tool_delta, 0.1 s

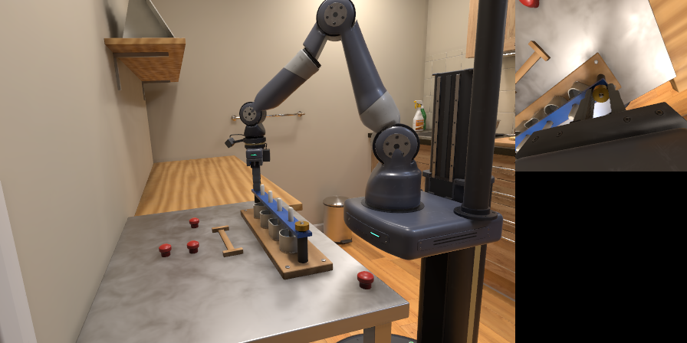R -15 242 963, 0 100 0, 7 0 100, 27. Base. Camera 342, -1 20 98, 100 6 0

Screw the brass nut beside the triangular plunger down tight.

R499500499500500500515 B500500500
